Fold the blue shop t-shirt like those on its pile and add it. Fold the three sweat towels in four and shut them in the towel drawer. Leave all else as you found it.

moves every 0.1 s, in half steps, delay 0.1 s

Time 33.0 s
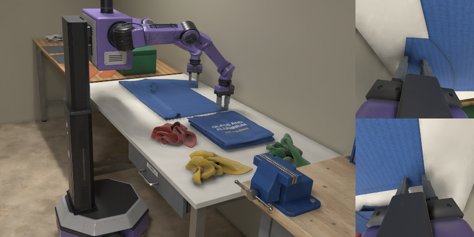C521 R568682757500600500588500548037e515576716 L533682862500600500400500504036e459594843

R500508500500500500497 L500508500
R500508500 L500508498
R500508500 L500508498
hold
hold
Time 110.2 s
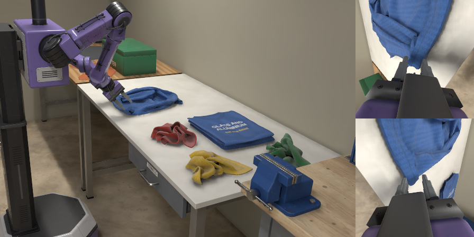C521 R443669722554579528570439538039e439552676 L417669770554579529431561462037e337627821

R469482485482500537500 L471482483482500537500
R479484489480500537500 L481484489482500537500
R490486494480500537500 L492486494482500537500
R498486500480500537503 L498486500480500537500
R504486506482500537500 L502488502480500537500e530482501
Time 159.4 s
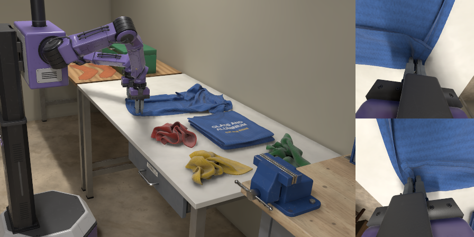C521 R459682728500600500594500533008e448568669 L443682776500600500405500469004e367630811

R508506502
R508508502 L508508504
R508508502
L506506502
hold
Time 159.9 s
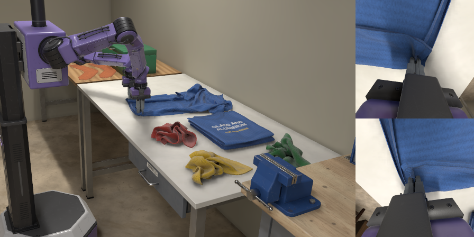C521 R460682728500600500594500533007e448569669 L444682776500600500405500469004e367630810

L504508502
R504506500
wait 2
L502506502
R498496498 L498496500
R494484496 L494484498500498502500
R484478493498498500500 L486478495500496502500
R476476491498496500500 L476474491500494500500
R469480487500494500500 L465480486500494500500e483498517
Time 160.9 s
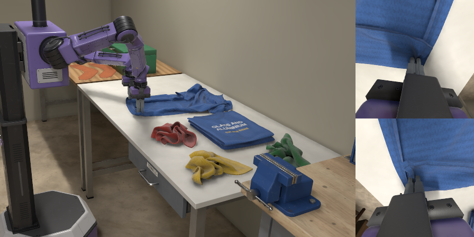C521 R459680727500600500594500534006e447566668 L443680776499600500405499467004e367628812

R465488486500494500500 L457486484500494500500e479502517
R465492484500494500500 L453494480500494500500e477504517
R463496484 L449496478500494500500e475502519
R461496484500494500500 L445498475500494502500e475502519
R459498484 L441498475500492502500e473502519
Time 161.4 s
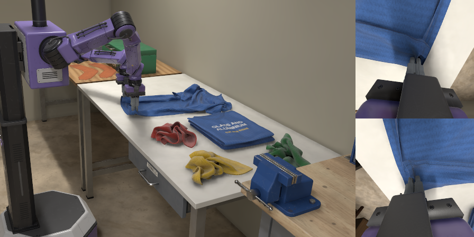C521 R452677724500600500593500538006e446561666 L434677772500600500407500463004e362628816

R459498482500494502500 L443498475e475502517
R459498482 L443498477500494500500e475500517
R459500482500494500500 L445500477500494500500e477500515
R459500482500494498500 L447500477500494498500e475502515
R459500482500494496500 L449500476502494498500e479502513
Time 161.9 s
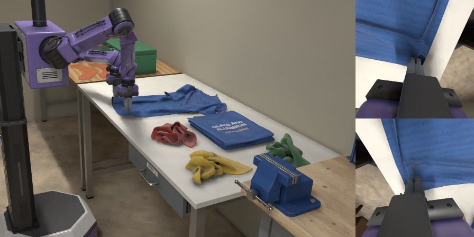C521 R444677721500600500591500541006e444558666 L422677767500600500409500459004e356629820

R457500482502494496500 L449500478502494498500e479502511
R457500482 L449500478502494498500e481502511
R457500480502494498500 L449500478502494498500e481502511
R457500480502494498500 L449500476502494498500e481502511
R457500480502494496500 L451500478502496498500e482502507
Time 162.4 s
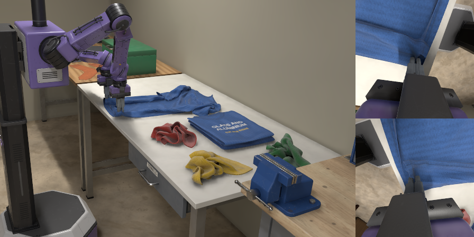C521 R435677717503600501589497545006e441554667 L411677762502600502411503455004e352629822

R463500484 L459500480500496498500
R471500487500496498500e490490510 L469500485
R484500493e496496502 L482500491500498500500
R492500496
hold
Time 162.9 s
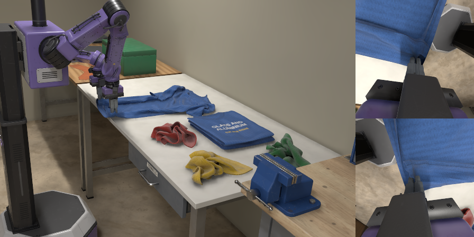C521 R428677714504600502588495547006e439551669 L404677759504600502412504453004e350630823

hold
L498500500
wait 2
L500500500
R502502502500500500503 L502500502500500500505
R510506508500500502500 L510506506498500502500
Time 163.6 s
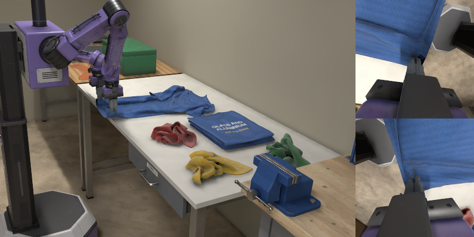C521 R428677714504600502588496548007e439551669 L404677759504600503412504453004e350629823

R519510511498500504534 L519510511496498504535
R516506509498500506500 L516506509
R508494506498500506500 L508494506496500504500
R504474502 L504474502
R506456502 L506456504e514478505
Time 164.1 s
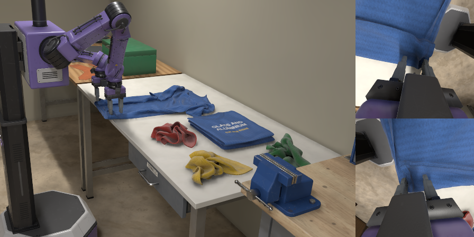C521 R431677715501600501588499548042e441553667 L407677760501600500412501452042e351629823

R514442501 L510442506e518470507
R518436503 L516434507e522464507
R522436503 L520436509e524460507
R524440503 L523440511e522462507
R528446503 L523446511e522466503
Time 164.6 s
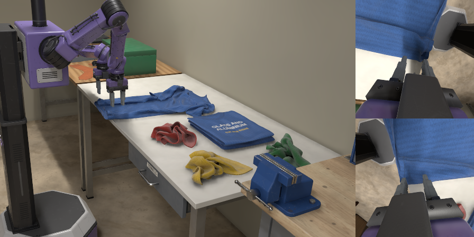C521 R434665716501600501588499547042e438549657 L409666762501600500412501453042e355621825

R532450502 L527450511e522468501
R538454500 L533456512e522472499
R544458498 L537458512e524472497
R548462496 L541462512e526474493
R550466496 L541464510e526476491
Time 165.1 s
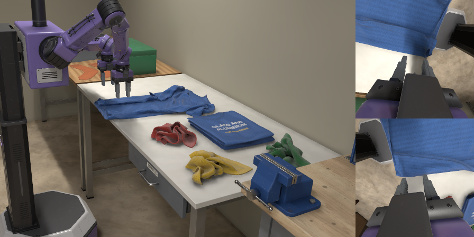C521 R442655716501600501588499548042e437548649 L415656764501600500412501453042e360615825

R544472496 L537470510e522482491
R536478496 L530478509
R522488497
L508494504
hold
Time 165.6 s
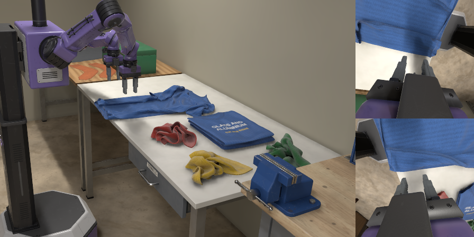C521 R449650715501600501588499547042e437548646 L422651766501600500412500453042e363613823

hold
hold
B501500500
B507500499
B517500497
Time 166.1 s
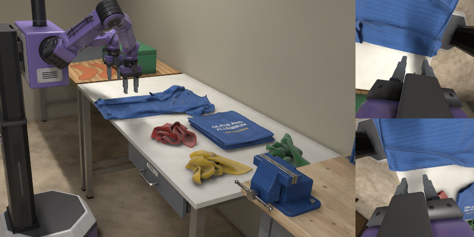C521 R450650715501600501588499547042e438548647 L422650766501600500412501453042e364613824

B531500495
B543500494
B553500493
B560499491
B565499490
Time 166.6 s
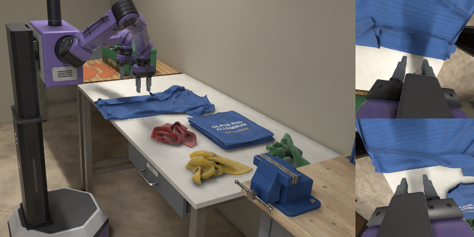C521 R470650724501600501589499545042e456548655 L444650775501600500411501455042e386613834

B567499491
B566500493
B562500492
B556500492
B547499492
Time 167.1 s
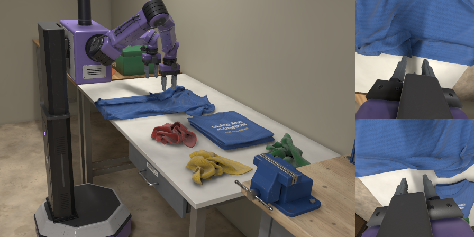C521 R501651735501600500590499543042e484548667 L476651787501600500410500457042e419613847

L496498496 B536500494
B523500497
B511500500
hold
hold
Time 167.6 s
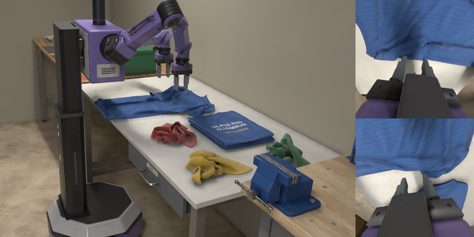C521 R510651738501600501591499542042e493548670 L486651791501600500409500458042e431613852

hold
hold
hold
hold
hold
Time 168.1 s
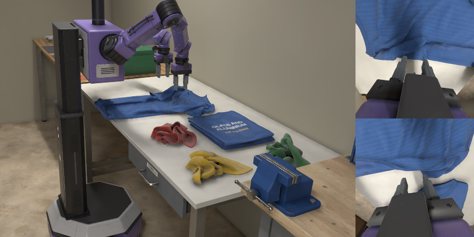C521 R510651738501600501591499542042e493548670 L486651791501600500409501458042e430613851

R508502500500508500500 L498502498500492500500
R518508503500516500500 L500508498500484500500
R532514504500524500500 L502514498500474500500
R540518506500530500500 L504516496500468500503
R544518506500534500500 L502518494500464500500e502504498
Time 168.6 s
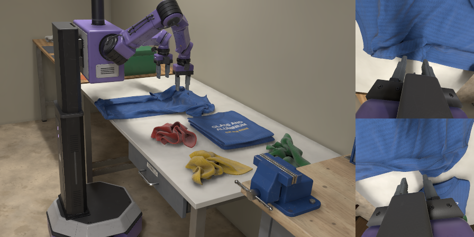C521 R514652739501600501595499531042e494549673 L486652790501600500415501448044e431612852

R544518506500538500500 L502518494500462500500e502506496
R546518506500538500500 L502520494500460500500
R546520506500538500500 L502520494500460500500
R546520508500538500500 L502520496500462500500
R546520506500538500500 L502518496498462500503
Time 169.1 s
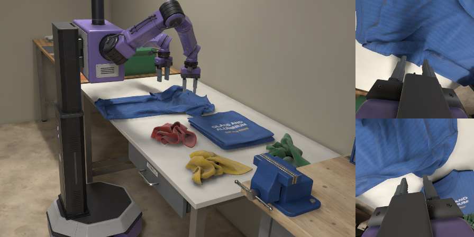C521 R524656740500600500600500504042e497551679 L487656789501600501433501426045e431613851

R546518508500538500500 L502518496498462500500e500506498
R546518506500536500500 L502520494500460500500e500508498
R546518508500536500500 L500520494500462500500e502508496
R544518506500536500500 L502518494500462500500e502502498
R546518506500536498500 L502518496500462500500e502502498
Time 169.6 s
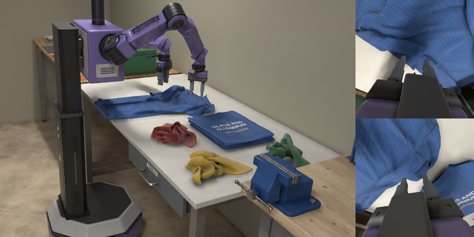C521 R533660742500600500597500478042e499554684 L487660788500600500456500410048e431613850

R544518506500538498500 L502518494500462500500e502502498
R546520508500538498500 L502520494500460500500e502504498
R546520508500538500500 L502520494500460500503
R546520506500536500500 L502520494500462500500
R544518506500536500500 L502518496500464500500
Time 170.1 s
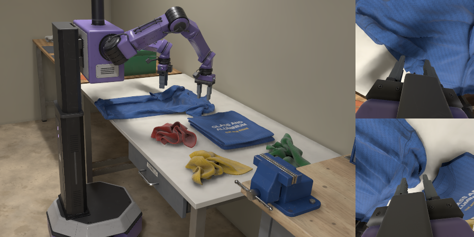C521 R543664743500600500588500452042e502559690 L487665787500600500483500402051e432614850

R536516504500530500500 L502514496500468500500
R528510505500524500500 L500512496498476500500
R516506503 L500508498498486500500
R508502502
L500500500500498500500
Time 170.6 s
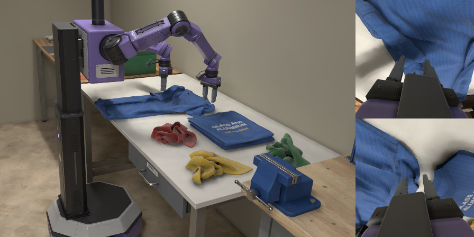C521 R549667744500600500579500439042e503562693 L488667786500600500499500400051e432613850

hold
hold
hold
L498500500500492500500e498508498
R500500498 L498500498500482500497
R500502498 L498502496500470500500
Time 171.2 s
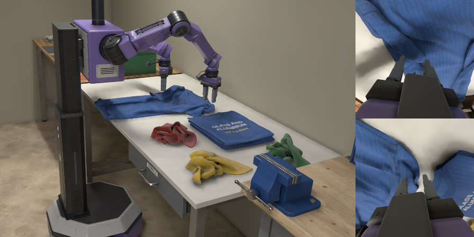C521 R549667744500600500579500439042e503562693 L487667786500600500503500400048e432614849

R500504498 L500502496500462500500
R502506498 L500504496500456500500
R502508498 L500506498500456500500e502496500
R502510498 L498508498500456500500
R502510498502500498500 L498510496500456500497
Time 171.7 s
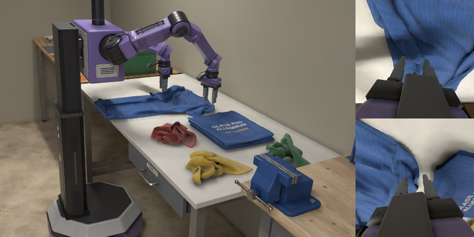C521 R549668743500600500579500439042e504563694 L487668785500600500532500405048e433613849

R502512498 L498512496500454500500e502500498
R500514496502500500497e506510494 L498514496500454500500e502502498
R500518496500500500500e506514496 L498514496500454500500e500504498
R502518496 L498516496500456500500
R502520498 L500518498500458500500
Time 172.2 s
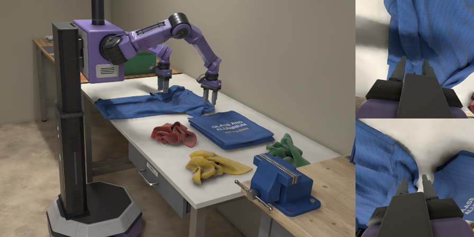C521 R549671743500600500579500439039e505565693 L487671784500600500561500421045e433613849

R502524498 L498522498500460500497
R502534498 L498532498500466500500
R502544498 L498540496500472500500e496522494
R502544498 L498542496500480500500
R500538498 L498536498500486498500
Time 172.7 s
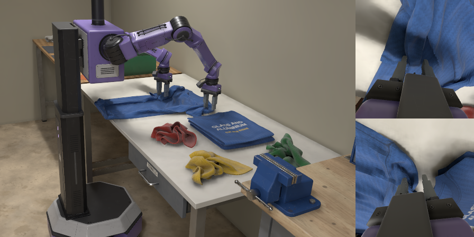C521 R550678742500600500579500439039e506569695 L487677784500600500578500437042e433615848

R500524498 L498522498500492498500
hold
L498502500500498500497
L500500500500500500496
hold
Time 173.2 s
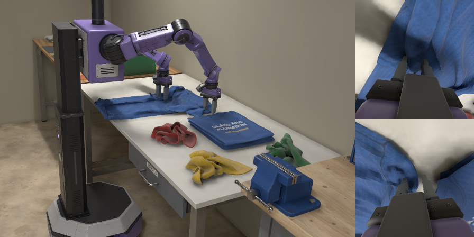C521 R550681742500600500579500439039e507571695 L486680784500600500580500440038e433616848

L500500500500500500503
L500500500
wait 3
R500502500500500500496 L500502500
R502502502500500500493 L500502500500500500495
L500504500
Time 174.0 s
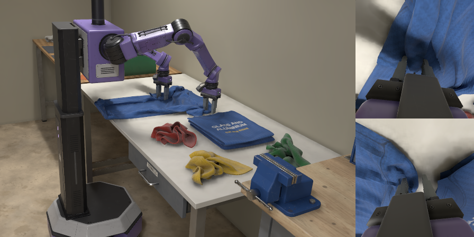C521 R550681742500600500579500439039e507571695 L486680784500600500580500440040e433616848

R500502502 L502504500500500500497
hold
R498504500500500502488 L502502500498500500490
R498502502
R498502502500500500490 L500502500500500500490
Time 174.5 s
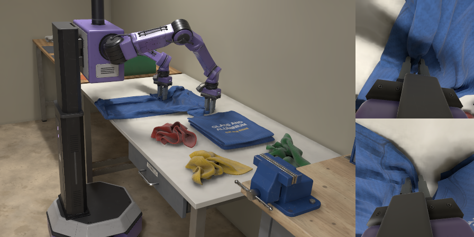C521 R550682742500600500579500439020e507572695 L487681784500600500580500440023e433616848

R496500504 L500502500500500500490
R494502504500500500495 L500502500500500500493
R492502506500500500495 L500502500500500500493
R492502506
R494502506
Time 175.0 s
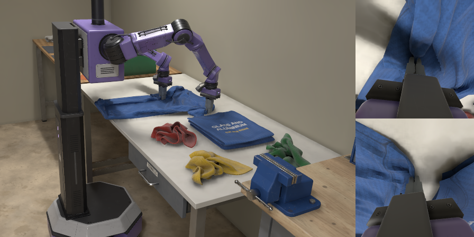C521 R549682743500600500579500439003e507571696 L487681784500600500580500440006e433616848

hold
hold
hold
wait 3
R502492500 L500486504500502500500
R502482500 L502470508500506500500
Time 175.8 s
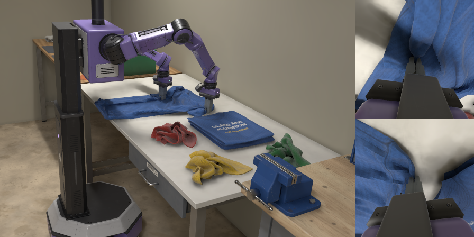C521 R548682744500600500579500439003e506571696 L487680784500600500580500440006e433616848

R504472502500498500500 L503450516500508500490e495478514
R506464504500496500500 L501440522500512502500e491476518
R508464504498494500500 L497440530500514502500
R508468504498494500500 L498446534500518502500
R510472506500490500500 L496456542500524500500
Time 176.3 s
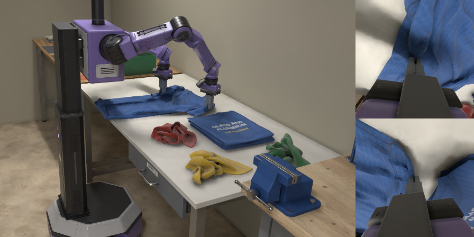C521 R549675744500600500581500441003e505568695 L487669789500600500575500434005e431611852

R512476507500488500500 L496462548500528500500
R514478507500486500500 L493466556500532500500e465484530
R514480509500486500500 L491468563500534500500e459490530
R517484511500486500500 L489472569500536500500e455494530
R519484511500486500500 L489474571500536500500e455492528
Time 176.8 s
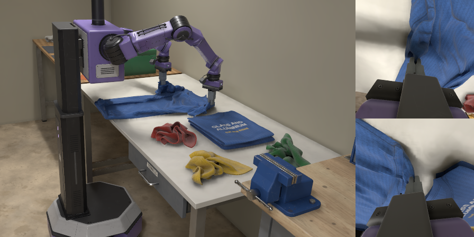C521 R552671746500600500586500449003e505568695 L485662800500600499558499419005e424608858

R519488511500486500500 L488478575502536502500e455494526
R519488511500486500500 L488482575502534502500e451496526
R519492511500486500500 L488488575500534500500
R519494511500486500500 L487492573500534500500
R519496511500486500500 L489496573500532500500
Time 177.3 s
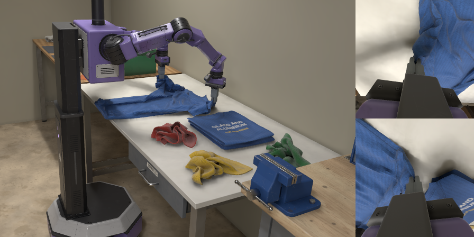C521 R556669748500600500591500458003e506571696 L483659816500600499536499407005e413607863

R517498513500486500500 L491500572502530500500
R517502511500484500500 L491504570500530500500e461506512
R517502511500484500500 L493506570500530500500e462508510
R517502511500484500500 L491508572500530500500e460506510
R517502513500484500500 L491508572502528500500e466504508
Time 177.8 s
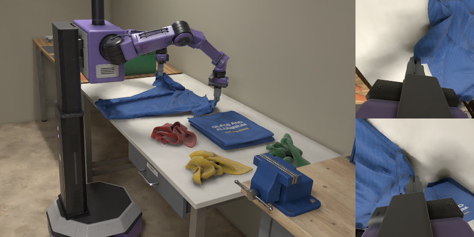C521 R560669751499600500595500468003e507574699 L481659830500600499515499401005e405607866

R517502513500484498500 L491510572502528500500e466502508
R517504511500484498500 L491512570502528500500e470504505
R517502511502484500500 L491514570500528500500e470504505
R517504511502484500500 L491514570500528500500e474506503
R517504511500484500500 L489514569500528500500
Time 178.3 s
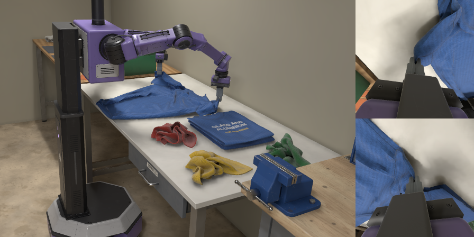C521 R563669753500600500598500480003e507579701 L479662845500600500495500400005e398608867

R517504513500484500500 L489514567500526500500
R517506511500484500500 L487518567502522500500
R519506511500486500500 L487522565502520500500
R519510511500486498500 L485526565502518500500
R519510511500486498500 L485530563500516500500
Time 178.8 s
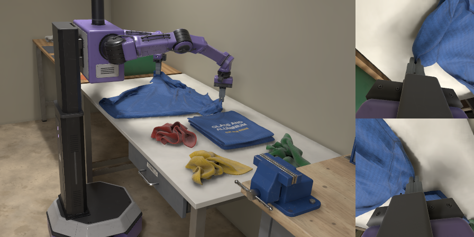C521 R567670756500600500600500491003e507585705 L477666859500600500478500402005e393608868

R517514511500486500500 L485534563500514500500
R517514511500488500500 L485536561500514500500e484512499
R514512509500490500500 L486532551500512500500
R510510508500492500500 L490524537500510500500
L493514520
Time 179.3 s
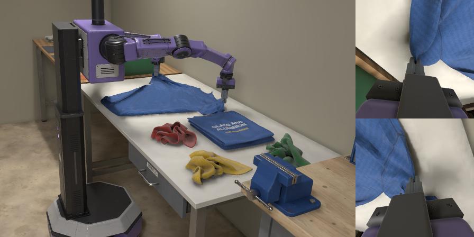C521 R570673758500600500600500499003e507592710 L474673871499600500469499405005e390610868

hold
hold
L500500500
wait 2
L506482504502496498500
L512464509504492494500
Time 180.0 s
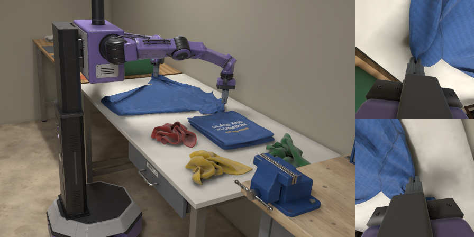C521 R570673758500600500600500500003e506593710 L473673872500600500469500405005e390610868

L521444515504486492500
L525434517504482490500
L529430517504478490500
L531432517505476488500e510488502
L536436508504470490500e516494499
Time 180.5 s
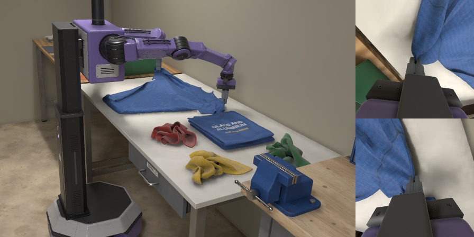C521 R570673758500600500600500500003e506593710 L478660875506600503481504402005e391606868

L542438498502466490500
L549440482500462490500
L555442471500460490500
L560448457500458490500
L562454451500458490500
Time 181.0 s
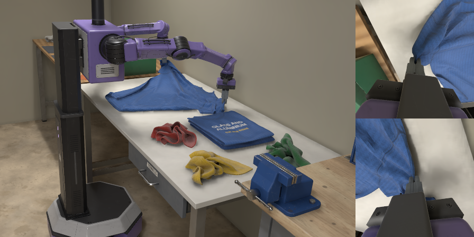C521 R570673758500600500600500500003e506593710 L489648872512599506508505400005e399604868

L561464445498458490500e554492489
L557476443498460490500e551496488
L553486441498460490500e549500486
L549494442498462490500e545498486
R500500500 L547498438496462490500e547500484
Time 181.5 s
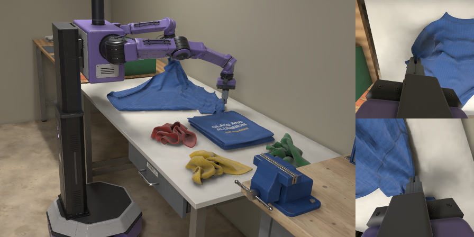C521 R570673758500600500600500500003e506593710 L501643860516598509537502407005e409603865

L547500434496464490500e547504482
L549498430496464490500
L549500430496464490500
L547500430496462490500
L547500430494462490500e549498474
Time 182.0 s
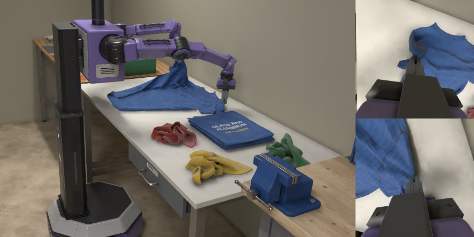C521 R570673758500600500600500500003e506593710 L511643846520597511560496420005e419602861

L545500430493464488500e547498474
L543502432493464488500e545504472
L543508434491464488500
L541514434489464486500
L541526434487466487500
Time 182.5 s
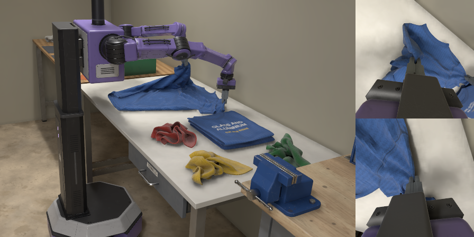C521 R570673758500600500600500500003e506593710 L520644832525596511578487439005e429603855

L541534436487466485500e531520472
L539544438485468487500e531526470
L539548438485468485500e531530468
L537550442485468485500e527526471
L535552444487468487500e525528469
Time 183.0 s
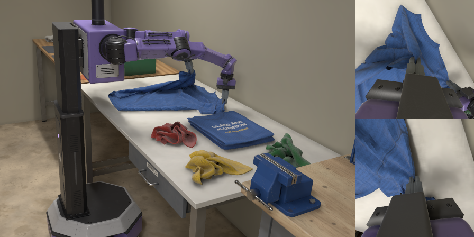C521 R570673758500600500600500500003e506593710 L528652820531595509588476459004e434606851

L532554448487470487500e523530469
L530556451487476489500e521532469
L530560453487478489500e517532469
L528560459488480491500e517532469
L522554465490484492500
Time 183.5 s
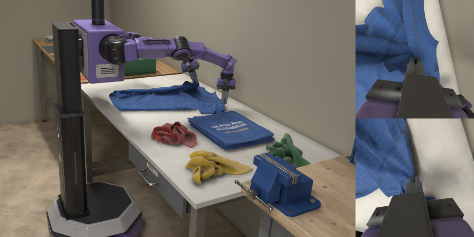C521 R570673758500600500600500500003e506593710 L534664810537593507591465479004e439612844

L515542475492488494500
L507526486
L504512494498496496500
hold
hold
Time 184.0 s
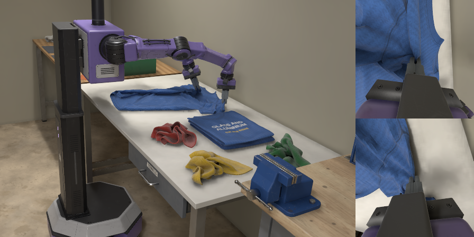C521 R570673758500600500600500500003e506593710 L537671806540592506591461487004e440616840

hold
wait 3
L488490509502506504500
L475478517504512510500
L459468528509518514500
L450462534511524517500e479480531
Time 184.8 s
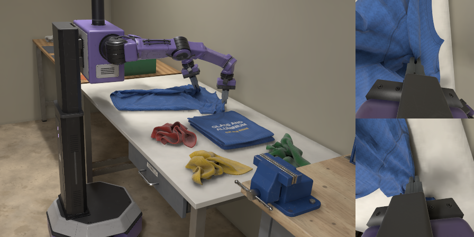C521 R570673758500600500600500500003e506593710 L534668808537593506592465481004e439614843

L448466541513530517500e476482533
L448470543511534517500e472486533
L450476542511536515500e470488534
L450478544511536515500
L452480544511538515500
